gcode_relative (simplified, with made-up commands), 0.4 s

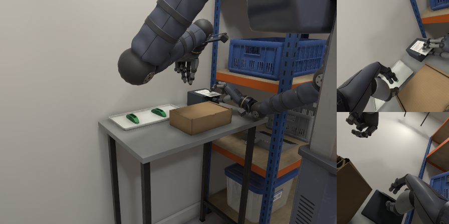R 550 -57 79, 84 43 -34, 31 15 94, 27, tips 15 26 124, 24 68 125, 6 68 125, -10 41 66, -22 39 59. L 437 130 184, 5 1 -100, -100 -2 -5, 14, tips 15 -32 125, 23 -61 125, 6 -61 125, -10 -40 66, -21 -39 60. Base. Camera -463 558 395, 88 -34 -33, -36 -93 0

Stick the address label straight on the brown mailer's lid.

T1 G91 G1 X0.0 Y0.0 Z0.0 A0.0 B0.0 C0.0 S15.2
T1 M100 (thumb) 0.1 4.3 0.6
T1 M100 (index) 0.2 -8.0 -0.1
T1 M100 (middle) 0.0 -5.9 -0.2
T1 M100 (ring) -1.0 0.0 -0.1
T1 M100 (little) 0.8 -0.2 1.5
T2 G91 G1 X0.0 Y0.0 Z0.0 A0.0 B0.0 C0.0 S14.2
